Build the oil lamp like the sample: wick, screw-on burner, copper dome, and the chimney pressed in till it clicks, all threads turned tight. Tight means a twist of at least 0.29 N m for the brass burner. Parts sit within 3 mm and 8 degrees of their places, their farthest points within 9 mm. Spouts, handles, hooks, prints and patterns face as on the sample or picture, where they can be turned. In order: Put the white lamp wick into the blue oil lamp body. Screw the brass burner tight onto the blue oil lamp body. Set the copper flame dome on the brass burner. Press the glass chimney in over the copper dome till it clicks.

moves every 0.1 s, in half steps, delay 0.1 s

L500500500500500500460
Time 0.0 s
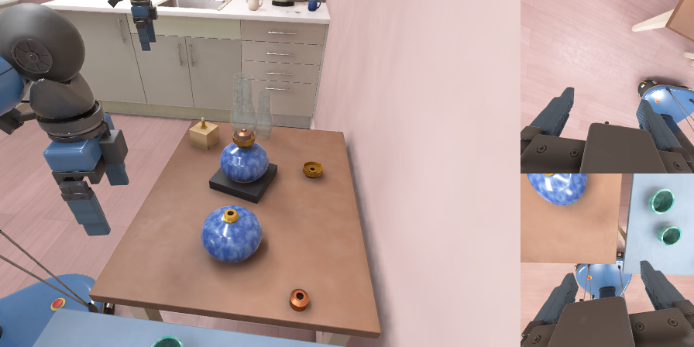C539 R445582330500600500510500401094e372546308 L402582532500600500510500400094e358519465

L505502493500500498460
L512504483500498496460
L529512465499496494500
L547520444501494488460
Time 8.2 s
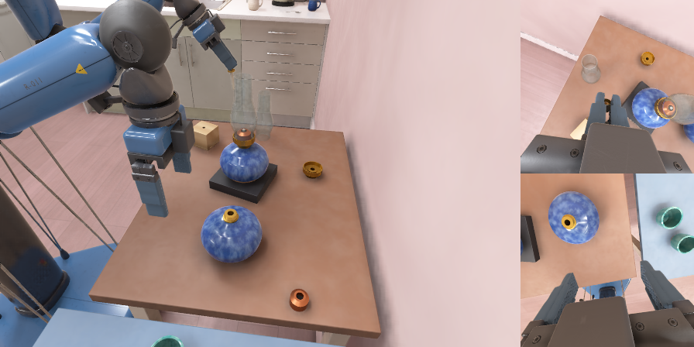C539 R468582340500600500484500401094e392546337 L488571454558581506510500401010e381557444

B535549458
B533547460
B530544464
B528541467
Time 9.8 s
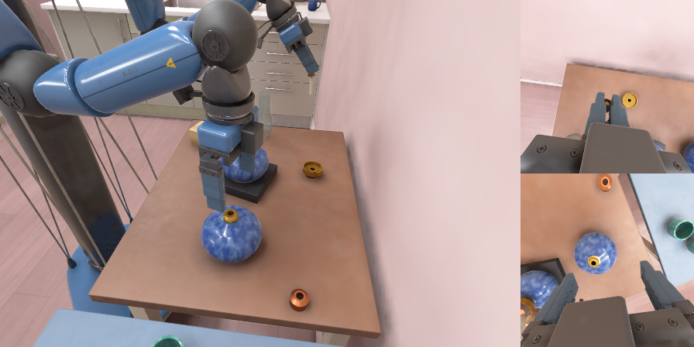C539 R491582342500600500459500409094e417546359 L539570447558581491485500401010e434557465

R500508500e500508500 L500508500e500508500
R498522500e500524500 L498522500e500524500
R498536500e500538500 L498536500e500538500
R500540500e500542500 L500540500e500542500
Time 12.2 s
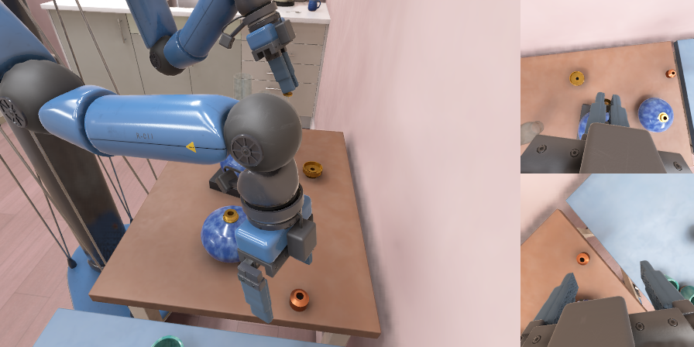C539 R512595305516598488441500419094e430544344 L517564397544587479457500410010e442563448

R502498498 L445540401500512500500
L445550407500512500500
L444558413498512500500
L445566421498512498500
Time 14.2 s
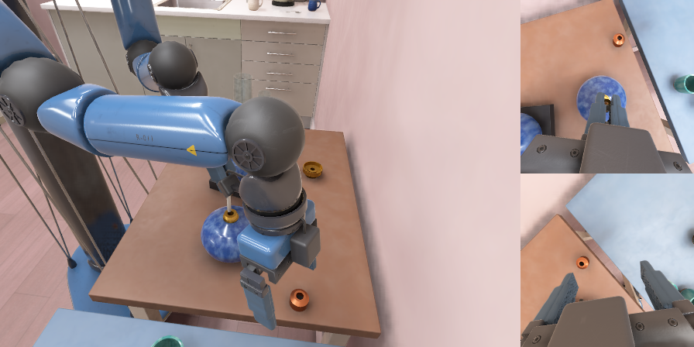C539 R512595303516598488441500419094e430543343 L489593354539587470439500421010e431564440

L502506502500500498500
L502514502
L500522500
L500534500
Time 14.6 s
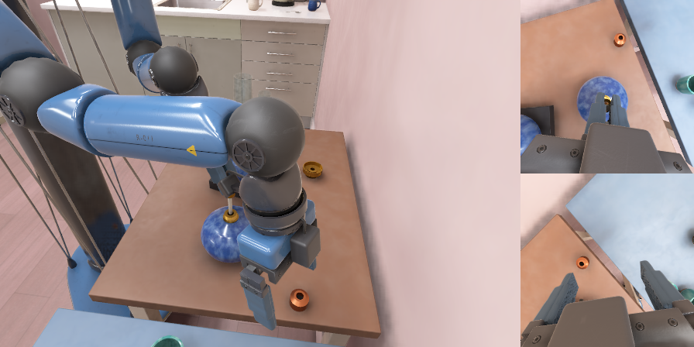C539 R512595303516598488441500419094e430543343 L490596354540586469439500421010e431564440

L498542500
L498542502
L500538502
L500528500
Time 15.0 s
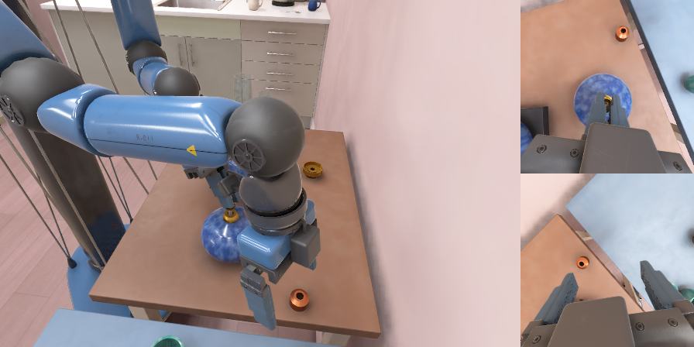C539 R512595303516598488441500419094e430543343 L490605354540587470439500421010e430565442

L500518500
hold
hold
hold
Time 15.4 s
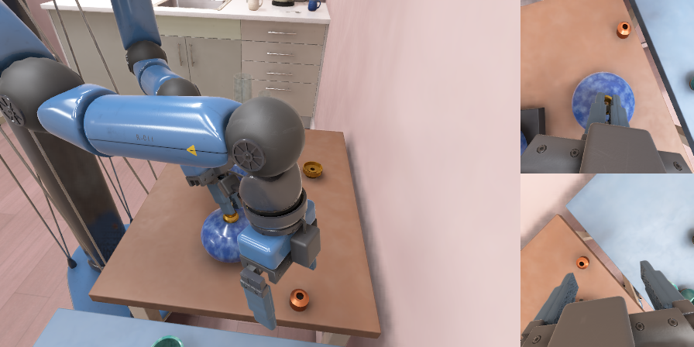C539 R512595303516598488441500419094e430543343 L490608354540586469439500421010e430565442

L498500500
L498500500500500500514
hold
hold
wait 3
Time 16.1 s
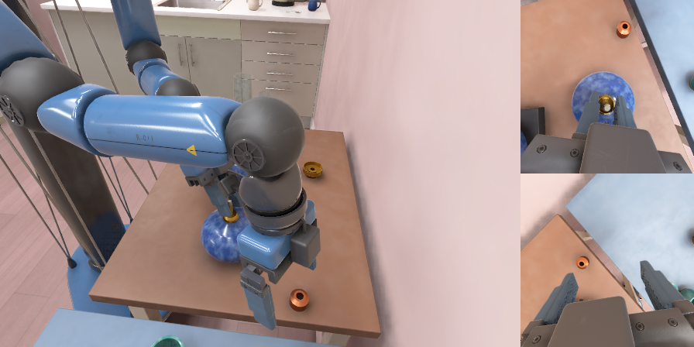C539 R512595303516598488441500419094e430543343 L490608354540586469439500421024e430565442

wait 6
R500500500500500498500 L500486500500500500540
L500470500500500500540
L510450501500494502540
R498498502 L527438506505486506540
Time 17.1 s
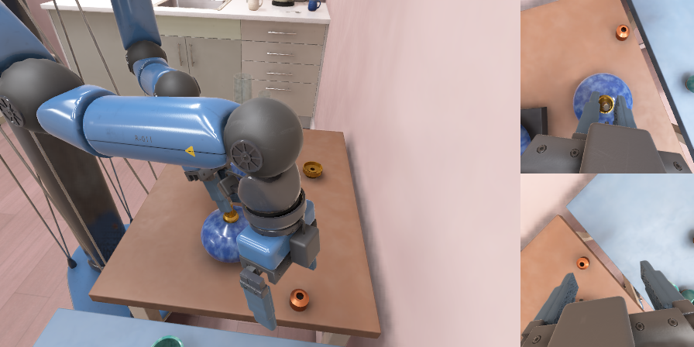C539 R512595303517598488441500419094e430544343 L490604354540587470439500421024e430565442

R497500508498500498500 L557446511507474511540
R494502519495500494500 L582464517510462517536
R488506539493496489500 L593478526510458521500
R479508558488494483500 L593486532508458521500
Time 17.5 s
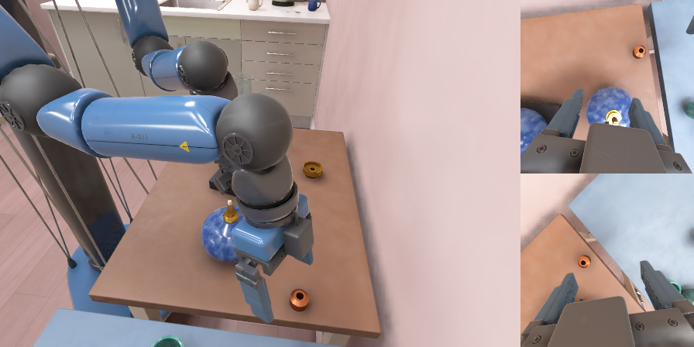C539 R511595306521597486441500419094e428546345 L504593357536592483459500409075e438560433

R471510575486492479500 L590494540508458521500
R470510585484492477500 L587500546506460522500
R468510589484492475500 L585510554502460520500
R470510589484490473500 L584518561502462518500
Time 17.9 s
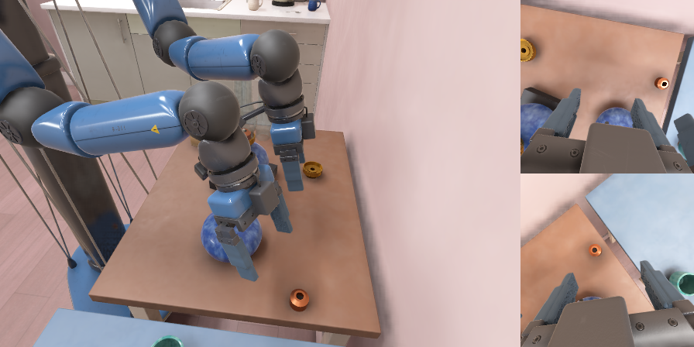C539 R505597323537590477446500416094e411559357 L524593366523597498489500401076e455549425

R470512587486490473500 L576528567499464516500
R467514583486490473500 L569534572497464516500
R463516578486492473500 L561542579497466514500
R458520572488492473500 L552546584497468512500
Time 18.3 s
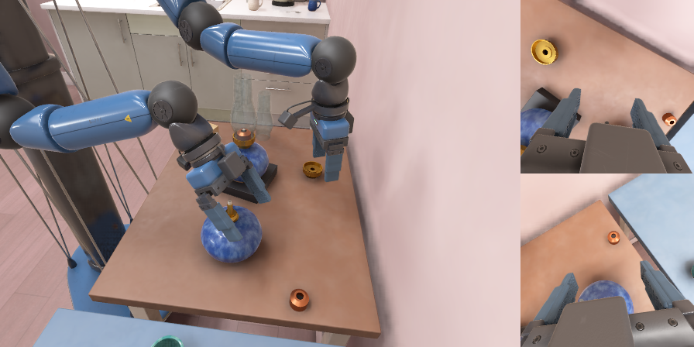C539 R498600342556577470453500412094e390568367 L541600381509600502518500402076e469540427

R455528558487490471500 L538552589497466510500
R454536542485490471500 L526556592497466508500
R462542528488492473500 L511558593497466506500
R473542514492492479500 L496558591498466504500
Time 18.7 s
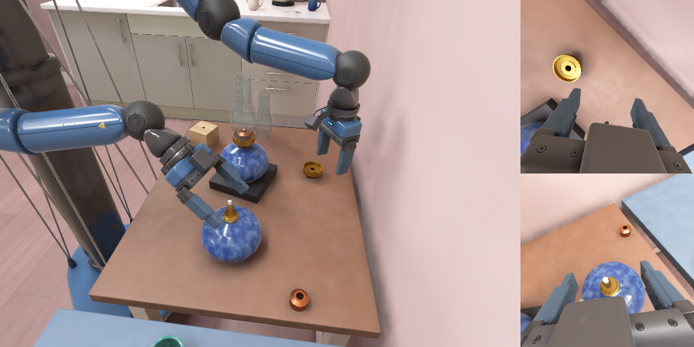C539 R489607354573560467458500409094e368569369 L549612401501600500543500410076e478537435

R485532507495494484500 L483554578500470502500
R494520503497496490500 L475544558500478500500
R498512500 L478530540500484498500
L484518522502490498500
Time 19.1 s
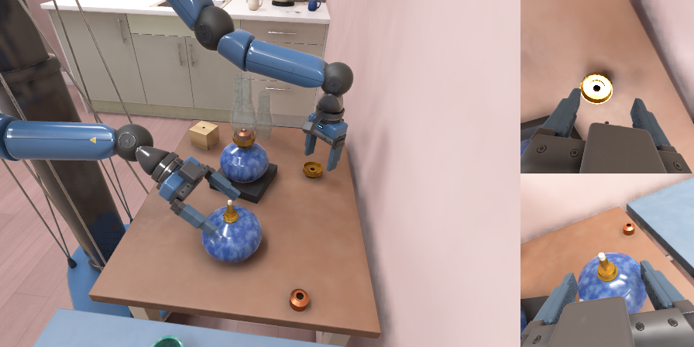C539 R486613355580551468462500407094e361569369 L545623417499600500560500420076e474545445

L491508509
L496502502
hold
hold
L496498500
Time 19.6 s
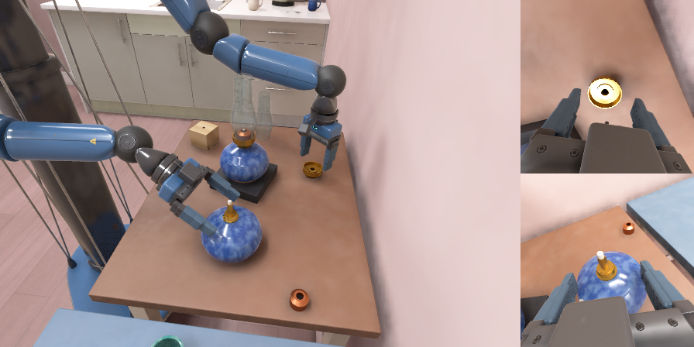C539 R486613355580551468462501407094e361569369 L543625419500600500563500422076e470549447

L492500503
L494510503
L498522500
L500530500
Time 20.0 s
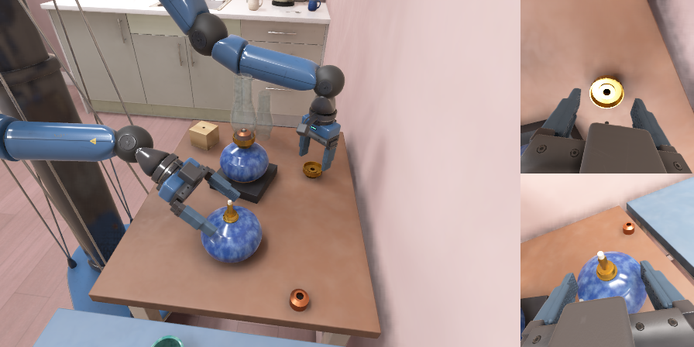C539 R486613355580551468462501407094e361569369 L542626419500600500563500422076e470549447

L500534500
L500526500
L500516500
L500508500
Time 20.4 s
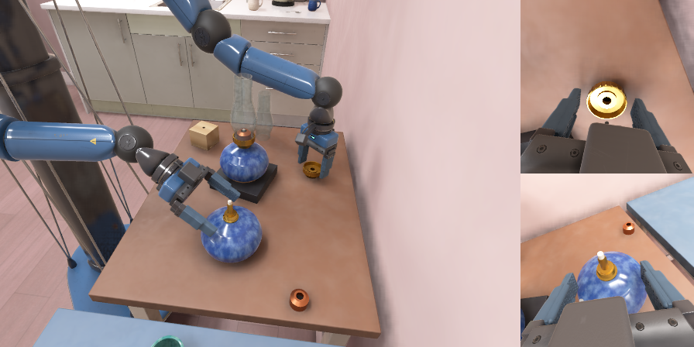C539 R486613355580551468462501407094e361569369 L542632419500600500563500422076e472547446

hold
hold
L500498500500500500471
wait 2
L498500500
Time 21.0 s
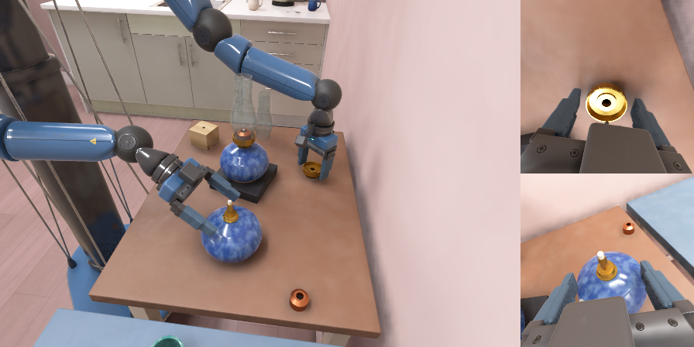C539 R486613355580551468462501407094e361569369 L543633419500600500563500422076e472547446

hold
hold
hold
hold
